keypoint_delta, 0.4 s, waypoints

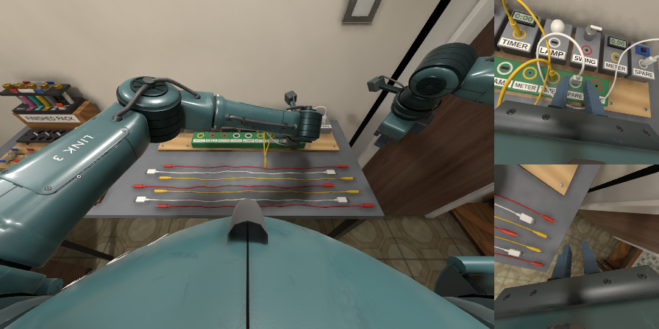R 362 325 340, 25 94 24, 67 -34 65, 19. L 133 400 452, 2 71 70, 100 -1 -2, 26. Base. Head 0 52. Camera 470, 0 79 62, 100 0 0

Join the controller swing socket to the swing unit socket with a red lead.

R500500500 L495447466493505494507502497 B500500500
